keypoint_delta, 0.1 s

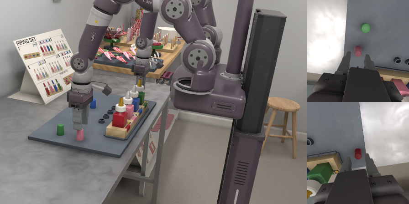R -10 519 1567, 0 100 0, 23 0 97, 42. L -202 519 1122, 1 100 0, 23 -1 97, 42. Base. Camera 596, 3 35 94, 100 -10 0

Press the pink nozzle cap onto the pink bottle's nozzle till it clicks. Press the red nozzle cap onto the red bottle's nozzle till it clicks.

R500500500 L500500500499500501499500501 B500500500
